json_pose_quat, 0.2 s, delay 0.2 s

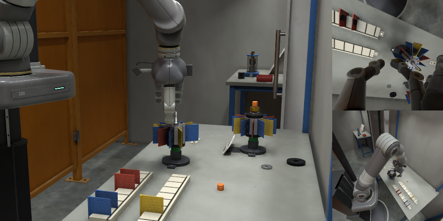R 434 271 1036, -7 10 -99, -62 77 13, 14, tips 0 -20 176, 30 124 157, 0 18 178, -30 123 159. Base. Camera 1180 -692 1296, -61 77 -20, 79 62 0
{"arm": {"position": [0.434, 0.271, 1.036], "rotation": [0.018, 0.332, -0.941, -0.061], "gripper": 0.014, "thumb": [0.000, -0.020, 0.176], "index": [0.030, 0.124, 0.157], "middle": [0.000, 0.018, 0.178], "ring": [-0.030, 0.123, 0.159]}, "base": [0.000, 0.000, 0.000]}

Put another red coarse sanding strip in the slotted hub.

{"arm": {"position": [0.439, 0.178, 1.017], "rotation": [0.018, 0.270, -0.961, -0.062], "index": [0.030, 0.125, 0.157], "ring": [-0.030, 0.125, 0.156]}}
